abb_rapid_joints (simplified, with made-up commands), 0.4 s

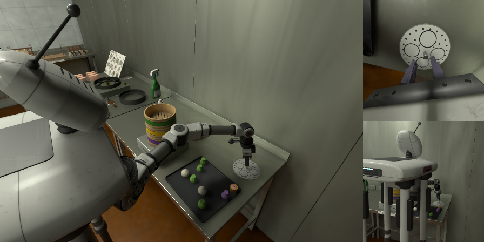R joints -29 92 97 57 80 75 21, 934 -25 70, 12 -15 -98, 74 67 -1, 36. Torso joints 683. Base. Camera 189 -452 872, 46 69 -56, 83 -56 -1
MoveAbsJ [-28.8,91.9,97.3,56.8,80.2,74.7,21.1], v10, fine, tool0;
g_MoveTo 35.8;
Set_torso [682.7];
Set_base [0.0,0.0,0.0];

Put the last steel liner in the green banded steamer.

MoveAbsJ [-26.6,90.7,97.5,53.3,80.7,73.4,21.3], v50, fine, tool0;
Set_base [0.0,0.3,0.0];
